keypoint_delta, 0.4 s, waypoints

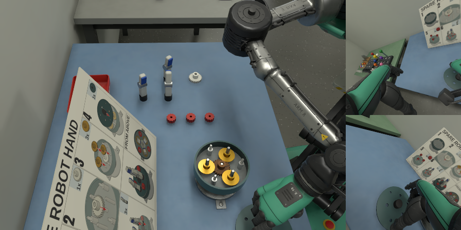R 219 645 216, 0 100 0, -91 0 -41, 70, tips 15 -11 123, 15 105 124, 6 44 75, -10 40 66, -21 39 59. L 342 445 75, 0 100 0, 75 0 66, 96, tips 15 12 123, 21 -106 124, 4 -106 125, -12 -107 122, -28 -104 102. Base. Camera 686, 2 78 62, 100 -2 0

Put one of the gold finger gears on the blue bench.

R490425519478500483521500518t500519502i500481502m500500500r500500500l500500500 L500500500 B500500500
